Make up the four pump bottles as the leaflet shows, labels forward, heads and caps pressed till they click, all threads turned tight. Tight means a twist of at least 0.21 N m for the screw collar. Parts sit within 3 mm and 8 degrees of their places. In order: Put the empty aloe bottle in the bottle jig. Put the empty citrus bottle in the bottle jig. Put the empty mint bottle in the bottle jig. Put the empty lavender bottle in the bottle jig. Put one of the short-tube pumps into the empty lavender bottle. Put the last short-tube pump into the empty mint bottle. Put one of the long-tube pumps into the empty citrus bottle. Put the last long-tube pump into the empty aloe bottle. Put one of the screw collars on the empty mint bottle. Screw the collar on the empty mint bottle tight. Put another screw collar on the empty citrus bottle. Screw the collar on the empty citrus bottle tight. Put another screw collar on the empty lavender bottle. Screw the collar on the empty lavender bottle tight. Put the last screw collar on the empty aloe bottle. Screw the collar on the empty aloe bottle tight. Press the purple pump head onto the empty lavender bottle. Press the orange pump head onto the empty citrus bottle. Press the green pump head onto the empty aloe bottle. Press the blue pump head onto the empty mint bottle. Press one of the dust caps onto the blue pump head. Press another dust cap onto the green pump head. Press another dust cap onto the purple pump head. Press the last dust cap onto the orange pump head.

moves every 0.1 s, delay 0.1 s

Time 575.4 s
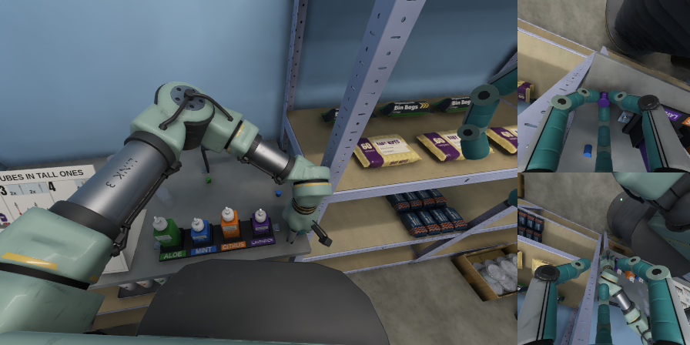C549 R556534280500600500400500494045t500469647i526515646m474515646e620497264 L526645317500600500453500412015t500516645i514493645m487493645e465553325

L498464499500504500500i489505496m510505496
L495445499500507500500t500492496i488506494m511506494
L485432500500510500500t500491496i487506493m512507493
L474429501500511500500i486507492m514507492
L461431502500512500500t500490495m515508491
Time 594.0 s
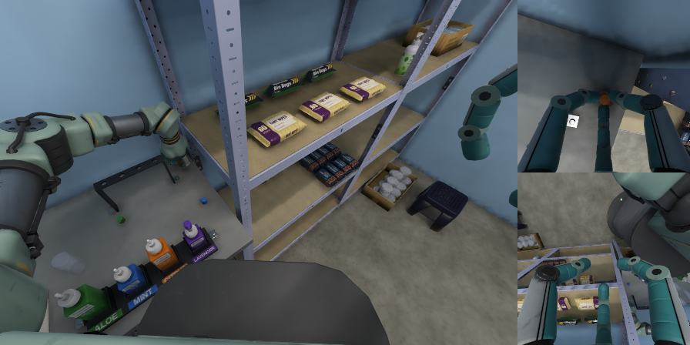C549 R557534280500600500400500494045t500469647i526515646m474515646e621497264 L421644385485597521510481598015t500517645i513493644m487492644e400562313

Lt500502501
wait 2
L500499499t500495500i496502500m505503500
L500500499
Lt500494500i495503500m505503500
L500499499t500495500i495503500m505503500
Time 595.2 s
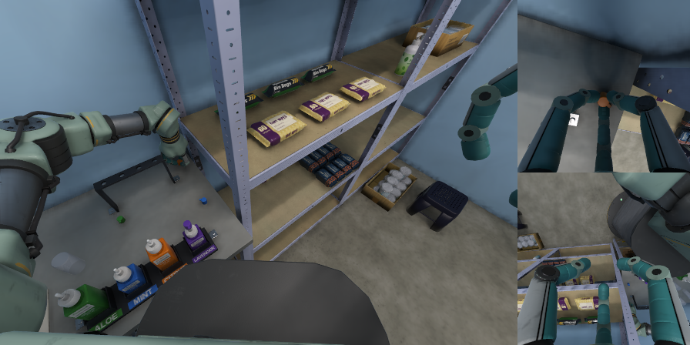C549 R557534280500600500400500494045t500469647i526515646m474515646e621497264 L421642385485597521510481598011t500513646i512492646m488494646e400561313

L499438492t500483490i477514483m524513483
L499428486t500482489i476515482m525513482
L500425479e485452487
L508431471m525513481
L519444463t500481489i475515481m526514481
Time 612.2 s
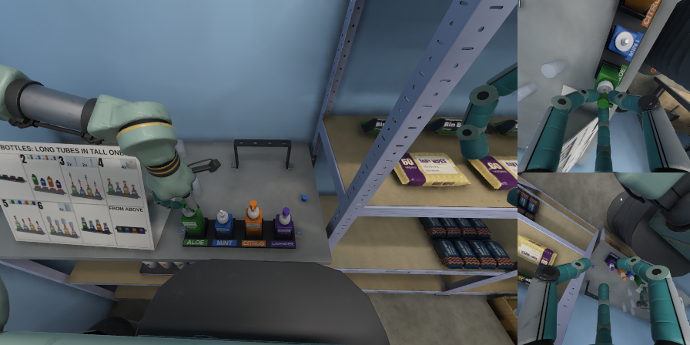C549 R557534280500600500400500494045t500469647i526515646m474515646e621497264 L453609317496600508577508436017t500516645i515492646m485491646e391526302

L500486498t500511501
L501478499500497500500t500503501i503498501m497498501
L504469501500483498500t500498501m501501501
L509464505500467497500
L520472512501454496500
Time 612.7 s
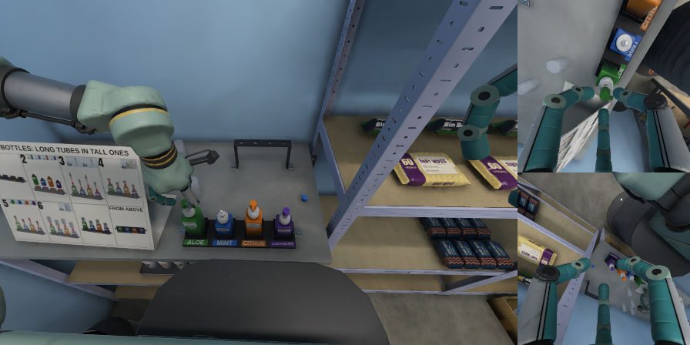C549 R557534280500600500400500494045t500469647i526515646m474515646e621497264 L454602318496600508582508443032t500524646i521488647m479488647e390523301

L531484519501448496500e529496520
L539498524501446496500
L542506527501445496500
L543512527501445496500
L543514526501445496500t500501500
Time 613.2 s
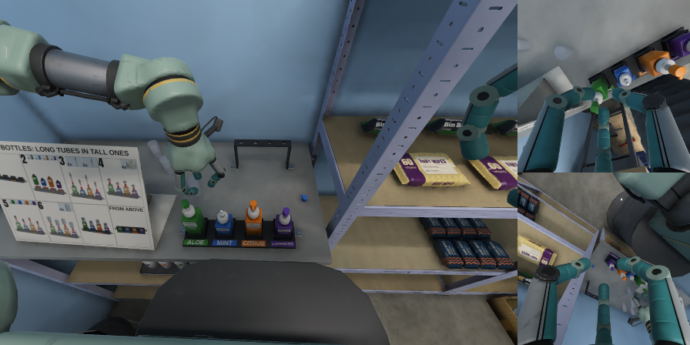C549 R557534280500600500400500494045t500469647i526515646m474515646e621497264 L466599326496600506600503508030t500523646i520488647m480488647e400522307

L543516525501444496500
L543517524501444496500
L543518522501444496500
L543520521501445496500
L544521519501445497500
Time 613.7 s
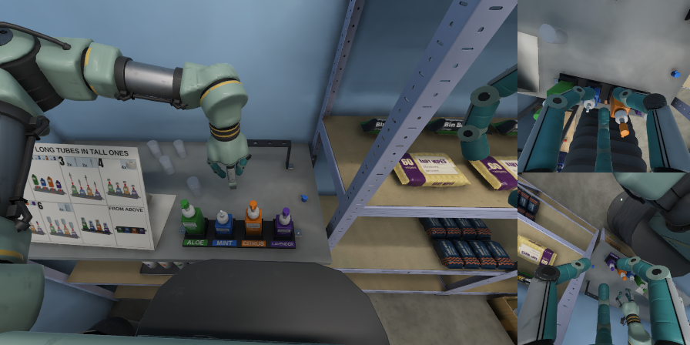C549 R557534280500600500400500494045t500469647i526515646m474515646e621497264 L482605336497600504568499573031t500524646i520488647m480488647e415530318

L544521517501445497500
L545522515501444497500
L545522513501444497500
L545523511501444497500
L545524509501444497500
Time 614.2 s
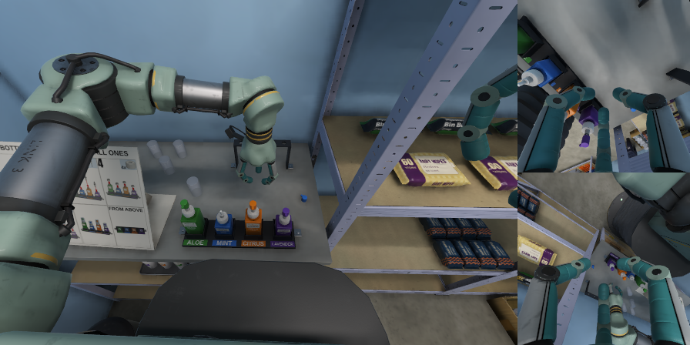C549 R557534280500600500400500494045t500469647i526515646m474515646e621497264 L499614343498600503500497600031t500524646i520488647m480488647e432541325

L545525507500444498500
L545525504500444498500
L545525502500445498500
L545525500500445498500
L545526499500445498500
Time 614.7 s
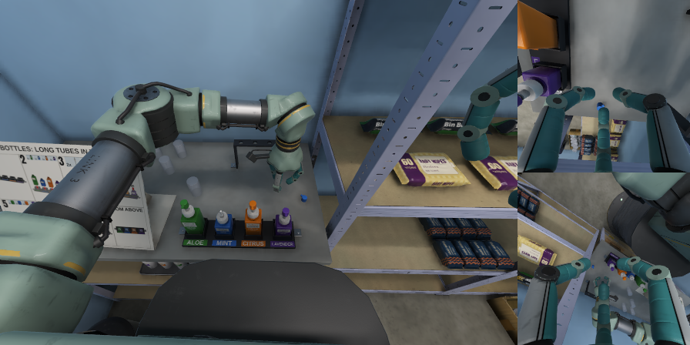C549 R557534280500600500400500494045t500469647i526515646m474515646e620497264 L517624346498600501433498574031t500524646i520488647m480488647e449554326

L544526498500445498500
L542525498500447499500
L538524498500450499500
L528522499500457499500
L518520499500466499500
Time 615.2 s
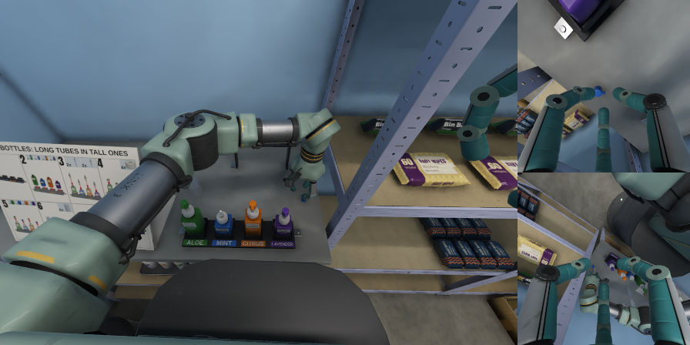C549 R556534280500600500400500494045t500469647i526515646m474515646e620497264 L534634347499600500401499512031t500524646i520488647m480488647e467565323

L508514500501478499500
hold
hold
L499499499500499500500
L499499498
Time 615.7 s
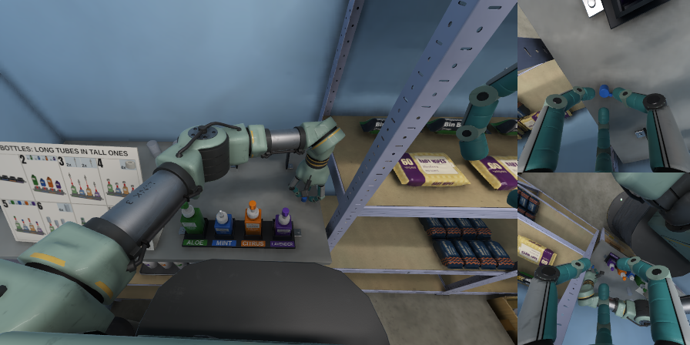C549 R556534280500600500400500494045t500469647i526515646m474515646e620497264 L537639347500600500401500487031t500524646i520488647m480488647e472571321

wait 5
L498498499
hold
hold
hold
L498506499t500499500i497502499m503501499
L497513500500499500500t500494498i491505496m509505496
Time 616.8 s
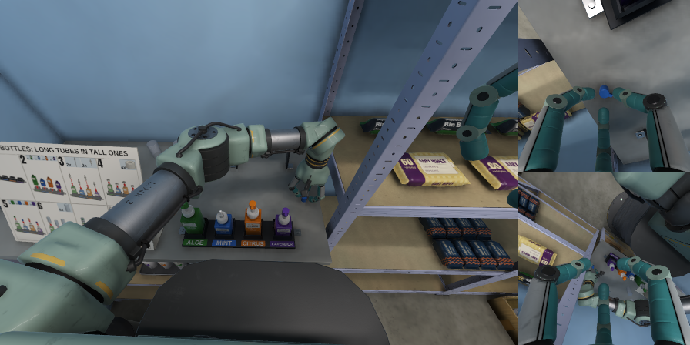C549 R556534280500600500400500494045t500469647i526515646m474515646e620497264 L537639347500600500401500487031t500524646i520488647m480488647e472571321

L497517500t500498500i497502499m503502499
L498516499t500493497i491505496m509505496
L498511499t500496501i500500502m500500502
L498507499t500493501i500500502m500500502
Lt500499499i498501499m502501499
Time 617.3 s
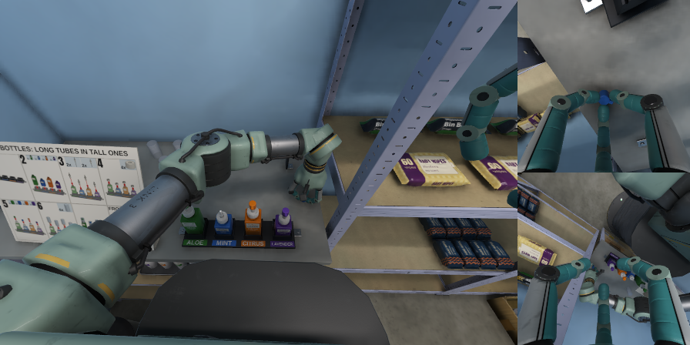C549 R556534280500600500400500494045t500469647i526515646m474515646e620497264 L537644347500600500401500487015t500517645i513493644m487493644e473574320

L499500499t500489493i482510489m517510489
L499494499t500480486i471517477m529517477
L499486498500503499500t500478485i470517475m530517475
L497473498500517499500i471516476m529515477
L493464498500535500500t500479486
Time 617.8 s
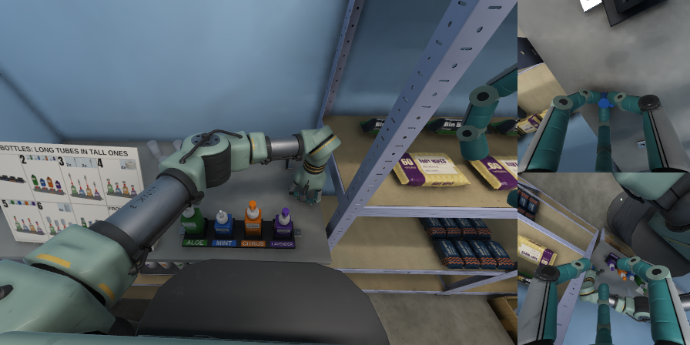C549 R556534280500600500400500494045t500469647i526515646m474515646e620497264 L537645347500600500401500487011t500514644i512494644m488494644e472574320

L484459498501549500500t500479487
L474461498500556500500
L466463499500558500500
L462466499500559500500
L460467498500559500500
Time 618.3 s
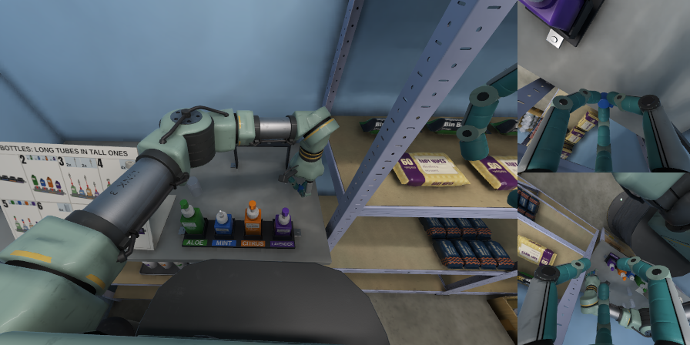C549 R556534280500600500400500494045t500469647i526515646m474515646e620497264 L530631347500600500410500544011t500514643i512494644m488494644e464562324

L459469496500559501500
L458470494500559501500
L458471492500560501500
L458472489499560501500
L458473486499560500500
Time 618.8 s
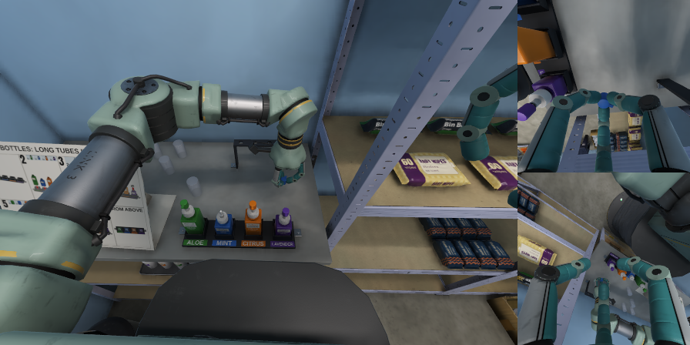C549 R557534280500600500400500494045t500469647i526515646m474515646e620497264 L515619345500600501468499595011t500514643i512494644m488494644e448549326

L459474483499559500500
L459476480499559500500
L460477477500559501500t500480488m528516477
L461478475500560500500
L461480473500560500500
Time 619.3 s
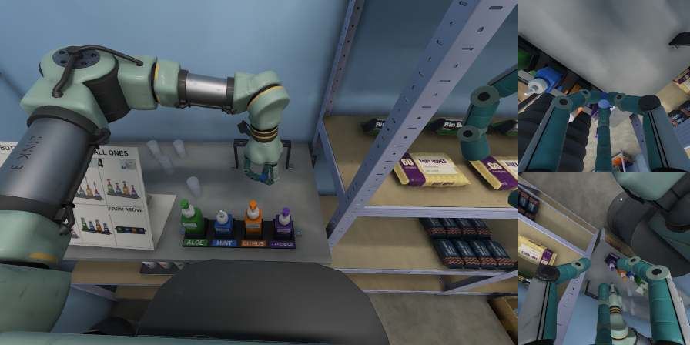C549 R557534280500600500400500494045t500469647i526515646m474515646e621497264 L500610339500600500545500589011t500514643i512494644m488494644e432538324

L461482471499560500500
L462483469500559501500
L462485468500559501500
L463488467500559501500
L464492467499559500500
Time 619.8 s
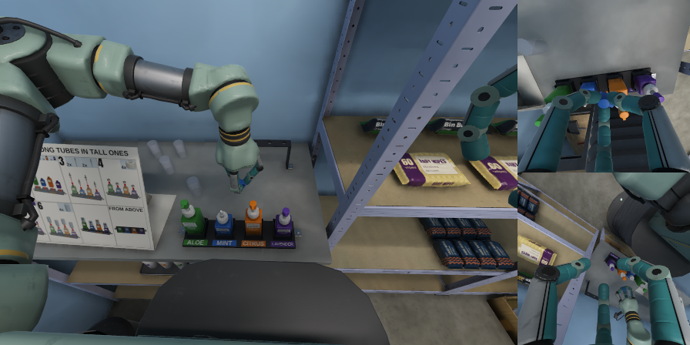C549 R557534280500600500400500494045t500469647i526515646m474515646e621497264 L486603328500600501595500530011t500514643i512494644m488494644e418529319

L468501471499557500500
L473511476499553500500
L482518485500545500500
L491520492500536500500
L497519496500523500500
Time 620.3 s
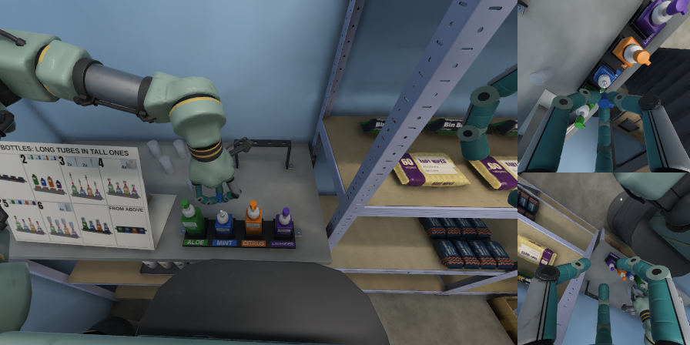C549 R557534280500600500400500494045t500469647i526515646m474515646e621497264 L475604318500600500591500458011t500514643i512494644m488494644e407526314

L499516498
L500513498
L499510499500502500500
L499507499
L499505499
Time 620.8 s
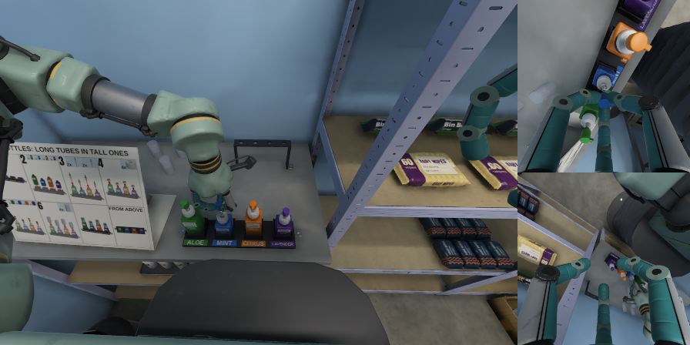C549 R557534280500600500400500494045t500469647i526515646m474515646e621497264 L474611317500600500581500441011t500514643i512494644m488494644e407530314

hold
L500502499
hold
hold
hold
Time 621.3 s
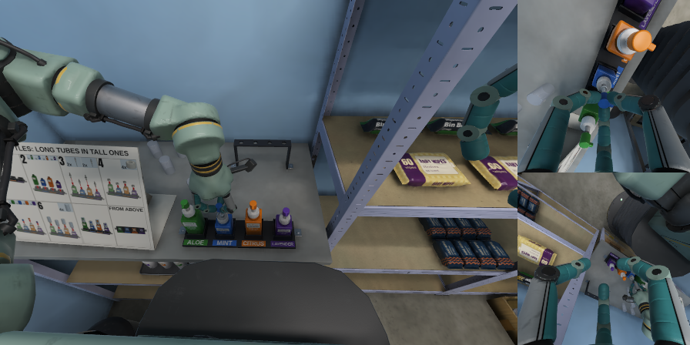C549 R557534280500600500400500494045t500469647i526515646m474515646e621497264 L474613317500600500580500441011t500514643i512494644m488494644e408531315

hold
Lt500481488i472517475m529516476
hold
hold
hold
hold
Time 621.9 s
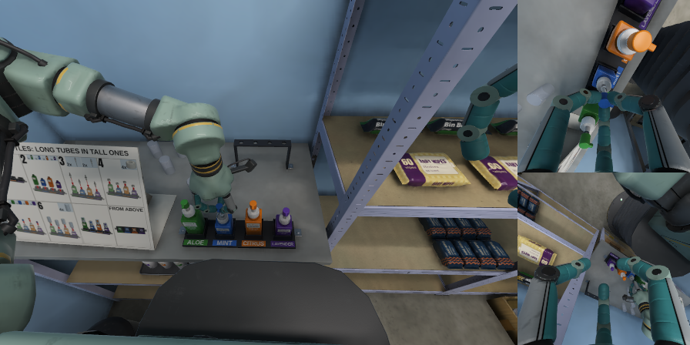C549 R557534280500600500400500494045t500469647i526515646m474515646e621497264 L474613317500600500580500441011t500514643i512495643m488494644e408531315

hold
L500499498
hold
hold
Lt500480488i472515476
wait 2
L499501500501499501500
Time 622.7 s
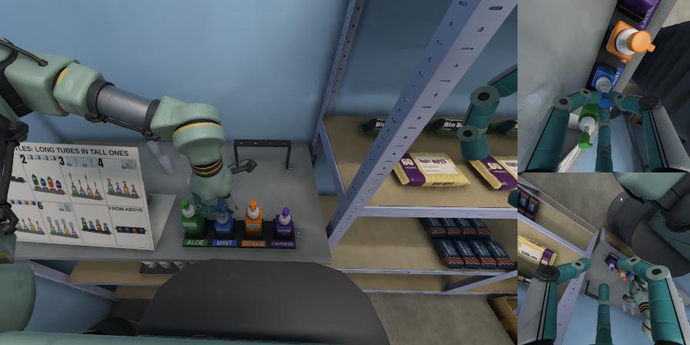C549 R557534280500600500400500494045t500469647i526515646m474515646e621497264 L474613317500600500580500441011t500514643i512495643m488494644e408531315

L499503500501498501500
L499505500
L499505500
L500506499
L500507499
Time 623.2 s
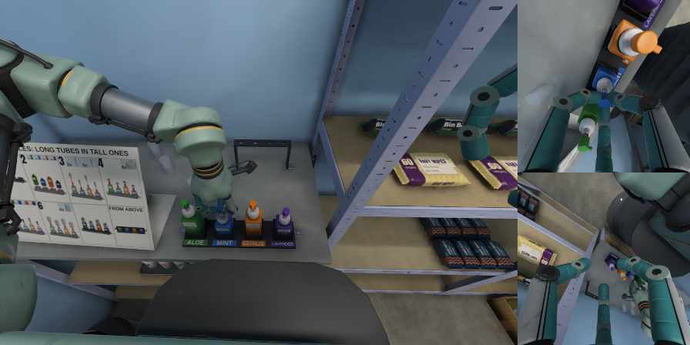C549 R557534280500600500400500494045t500469647i526515646m474515646e621497264 L474614317499600501581501442011t500514643i512495643m488494644e408532316

L500509499
L499509499
L499510499
L499510499
L499509499i473515478
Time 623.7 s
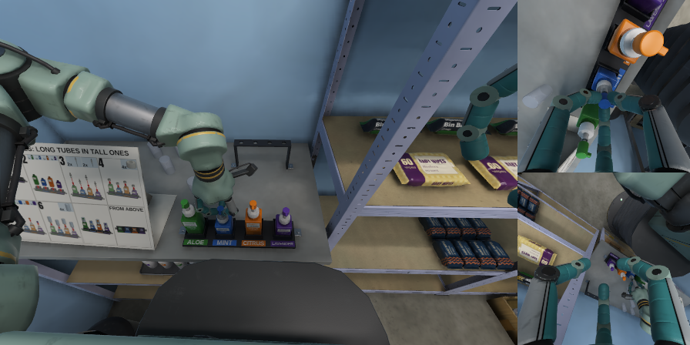C549 R557534280500600501400500494045t500469647i526515646m474515646e621497264 L474617318499600501581501442011t500514643i511495643m488494643e409533317

hold
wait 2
L499502499t500490495i485508491m516509490
L499499499t500501500i499500500m501500500
L499498499t500501500i501500500m499499500
L499498499t500502500i502499500m498499500
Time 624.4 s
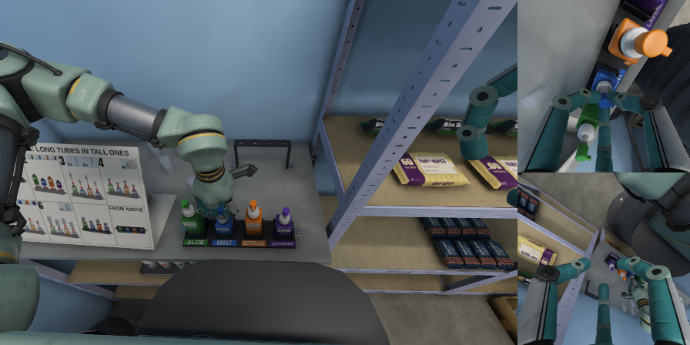C549 R557534280500600500400500494045t500469647i526515646m474515646e621497264 L474617318499600501581501442013t500516644i513494643m487494644e409534317

L499496498t500503500i502499500m498499500
L499493498t500508501i507495501m493496501
L499486498t500510502i509494502m491494502
L499477500t500507502m493495502
L494465510500501500500t500510502i511493502m490493502
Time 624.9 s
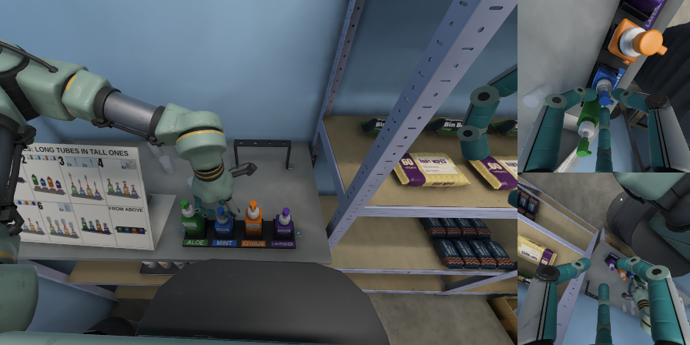C549 R557534280500600500400500494045t500469647i526515646m474515646e621497264 L474615317499600501581501442031t500525645i520489645m479489645e409533316

L488458523500502500500t500508501
L480466542500502500500
L473481557500503500500m497498500
L466498566
L460510568500503500500i501499500
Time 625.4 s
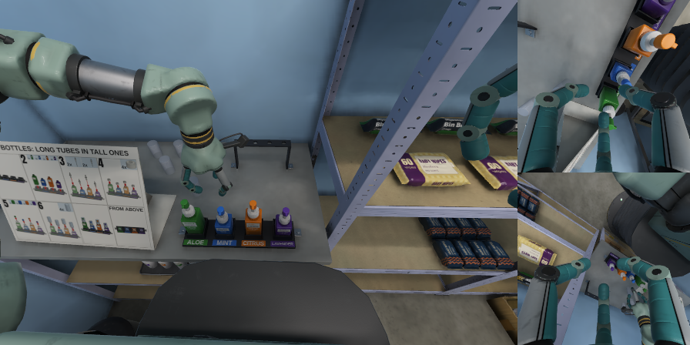C549 R557534280500600500400500494045t500469647i526515646m474515646e621497264 L468604331499600501580501440051t500534647i529484646m471483647e404526312

L454521561
L449530552500503500500
L449539537500503500500
L453546524
L467546512501502500500
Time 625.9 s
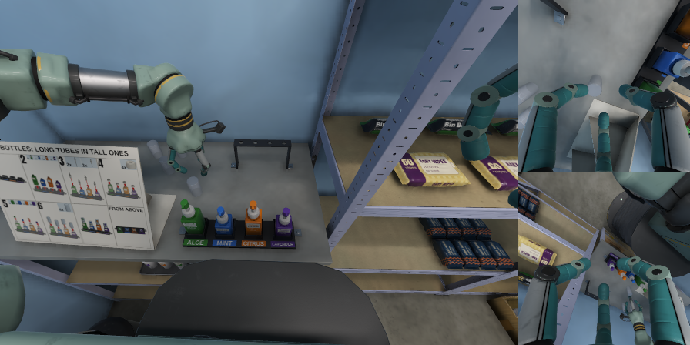C549 R557534280500600500400500494045t500469647i526515646m474515646e621497264 L450614351500600499578500437052t500534647i530483646m470483647e398532310

L481541505501502500500
L492528501
hold
hold
hold
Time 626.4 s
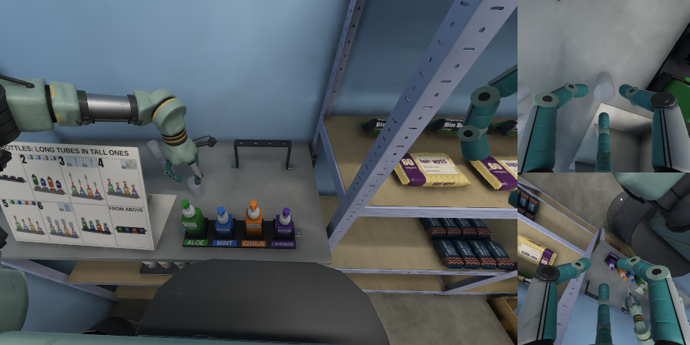C549 R557534280500600500400500494045t500469647i526515646m474515646e621497264 L444627354500600500576500436052t500534647i530483646m470483647e395541310

hold
L501508499m501500500
L501516499t500496499i495503499m506503499
L501521499t500498500i498501500m501501500
L500519499t500494499i493504499m507504498
L500514499t500498501i499501501m502501501
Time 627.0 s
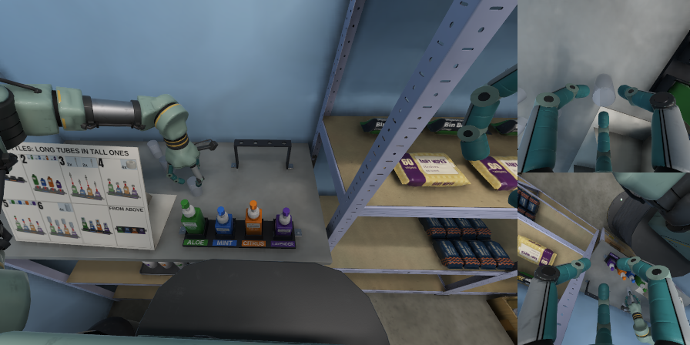C549 R557534280500600500400500494045t500469647i526515646m474515646e621497264 L444631354500600500577500436047t500532646i527484646m473485646e396544311

L500508499t500496501i497502501m503502501
Lt500496501i497501501m503502501
L500500499t500495500i496502500m504503500
L500494499t500497499i497502499m504502499
L501486497t500488495i485509493m515509493
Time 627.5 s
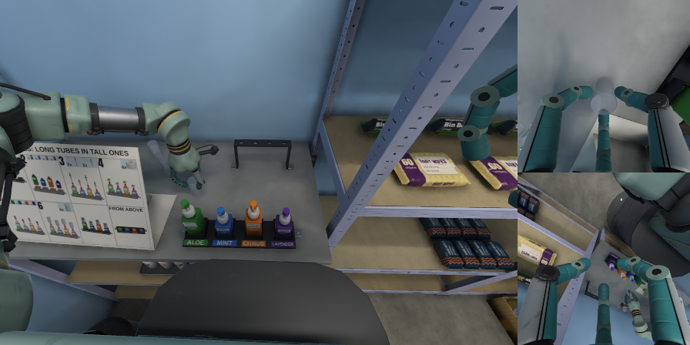C549 R557534280500600500400500494045t500469647i526515646m474515646e621497264 L444635354500600500577500436038t500527647i524486647m477487647e396546311

L509468488t500480490i475514486m525514485
L518451476t500479491i475514486m525515485
L527440465t500481491i477514487m524514486
L533437456i477514487
L537437452t500481491i476514486m525514486
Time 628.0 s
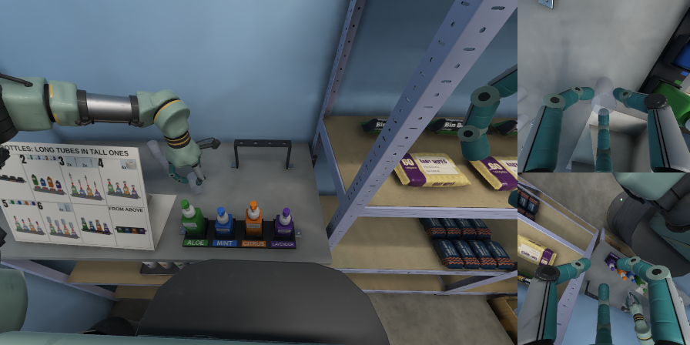C549 R557534280500600500400500494045t500469647i526515646m474515646e621497264 L448623349500600500577500436032t500524646i521488646m479488646e395539309

L539439450t500480490i474515485m526515484
L539441449
L540445447e521462499
L541455446
L539469449
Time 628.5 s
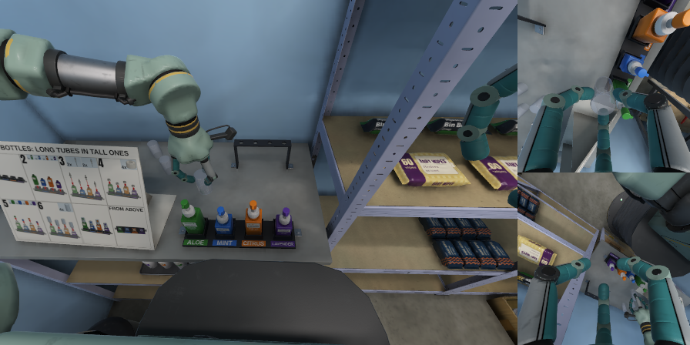C549 R557534280500600500400500494045t500469647i526515646m474515646e621497264 L464600331500600501577500436032t500524645i521488646m480488646e399524308

L528493461
L516512477
L506519490t500480490i473515484m526516483
L501516496
L500510499
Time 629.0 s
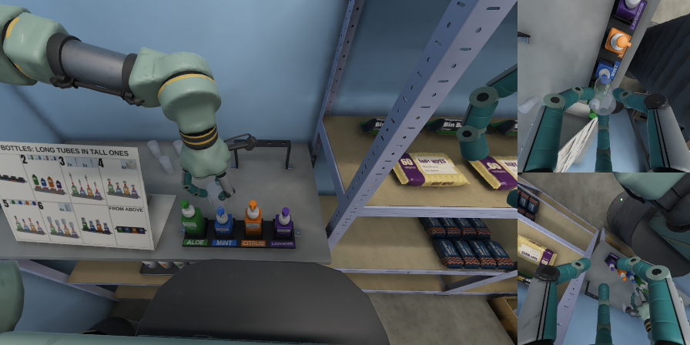C549 R557534280500600500400500494045t500469647i526515646m474515646e620497264 L474596318499600500577501436032t500524645i521488646m480488646e407520311

L499506499
hold
L500502498
hold
hold
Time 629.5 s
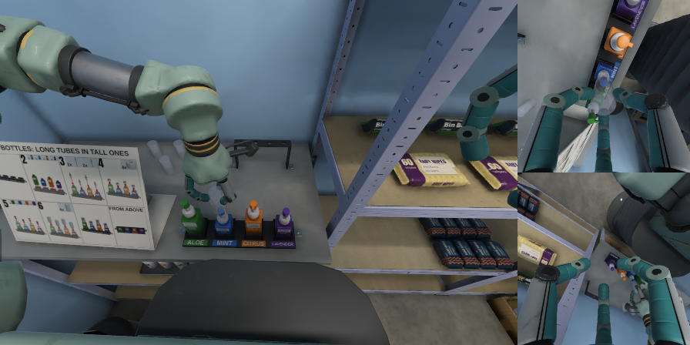C549 R557534280500600500400500494045t500469647i526515646m474515646e621497264 L474599317500600500576500436032t500524645i521488645m480488645e407522312

L499500499
hold
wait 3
L499501499502500499500
L498504499503500499500
L498511499
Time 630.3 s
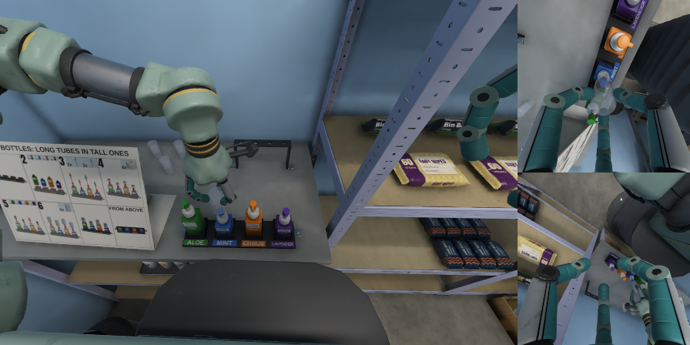C549 R557534280500600500400500494045t500469647i526515646m474515646e621497264 L474600317500600500577500436032t500524645i521488645m480488645e407522312

L498518498
L499526499
L500532499
L500533499t500479490i472515483m527517483
L500528499t500478489i471516482m528517482
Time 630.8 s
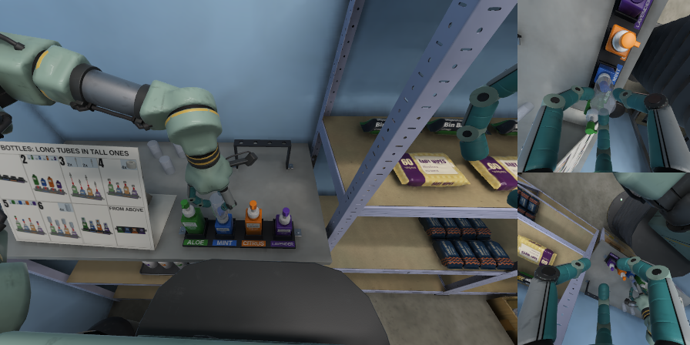C549 R557534280500600500400500494045t500469647i526515646m474515646e621497264 L474607317500600502577501436032t500524645i521488646m480488645e407527314

L499519499t500477489m529518482
L499513498i471517481m529517481
L499509498
L500509498t500479490i474516484m527515484
L500508499t500484493i480513489m521512489
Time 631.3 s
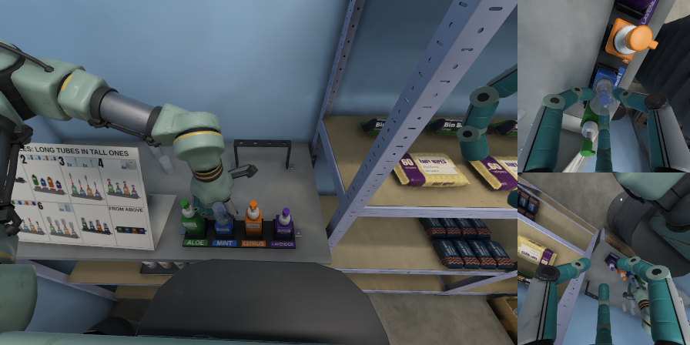C549 R557534280500600500400500494045t500469647i526515646m474515646e621497264 L474616317501600502576501436033t500524646i521487646m479488646e408533316

L500507499
L499507499t500482492i477515487m524513487
Lt500479490i474517484m527515484
Lt500476488i470519480m530517480
hold
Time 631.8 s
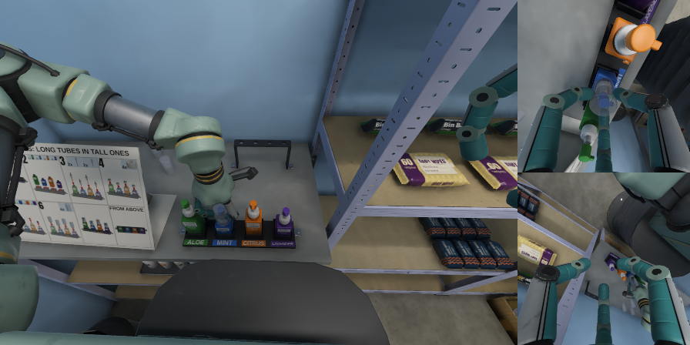C549 R557534280500600500400500494045t500469647i526515646m474515646e621497264 L474617318501600503577501436033t500524645i521487645m479488645e408534317

Lm531517480
Lt500475488
Lt500481491i476516486m525514486
L499502499t500493498i491506497m509505497
L499500499t500501500i501500500m499500500
L499499499t500502500i501499500m499499500
L499498499t500503500i502499500m498499500
L499496499t500504500i503498500m497498500
L499493498t500512500i510495500m490494500
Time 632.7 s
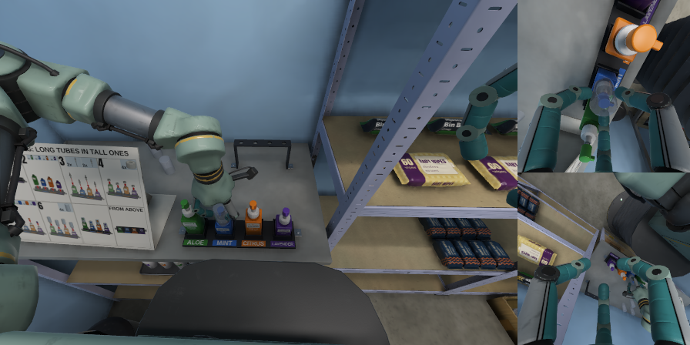C549 R557534280500600500400500494045t500469647i526515646m474515646e621497264 L474617317501600502576501436039t500528646i524485646m476487646e408534316

L499483498i509495501m490494501
L499472499t500503501i503499501m496498501
L496455504500497500500
L491444510500493500500i498502500
L480451528500490500500
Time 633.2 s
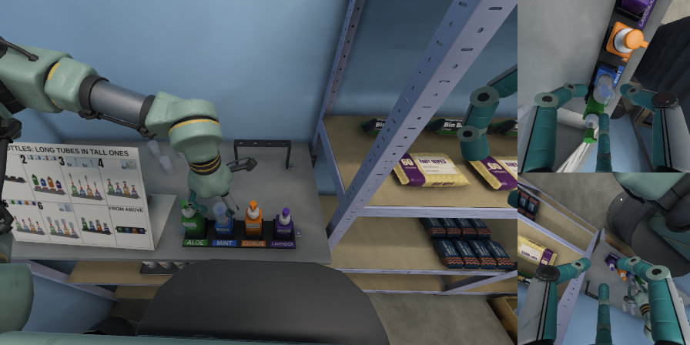C549 R557534280500600500400500494045t500469647i526515646m474515646e621497264 L474608318500600503577501437054t500535647i530482647m469483647e407529314

L469467545499489500500m501500500
L460486558499488500500
L455499564499488500500
L453509566500488500500
L451514564500488500500
